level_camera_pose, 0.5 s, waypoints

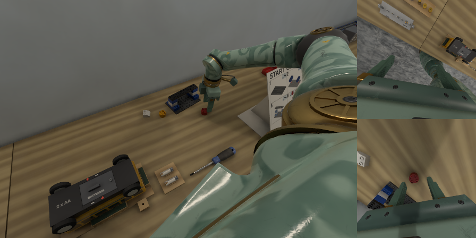R 131 534 533, 0 100 0, 14 0 -99, 54. L -489 175 -118, 0 100 0, 71 0 71, 110. Base. Head -45 50. Camera 602, 0 77 64, 100 0 0
R533633383500600500514500401054 L378544220500600500571500571110 B500500500 E500500

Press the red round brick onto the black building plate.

R531638385500600500514500401054
